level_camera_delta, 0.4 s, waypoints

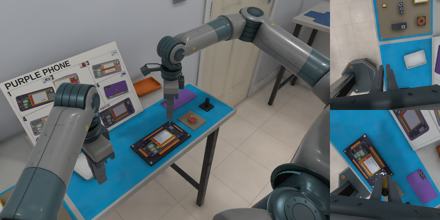R 21 617 687, 0 100 0, 0 0 100, 14. L -172 570 382, 0 100 0, -70 0 71, 9. Base. Camera 1545, 0 66 75, 100 0 0

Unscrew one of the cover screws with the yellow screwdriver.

R500497501500549500486 L500500501500500500501 B500500500
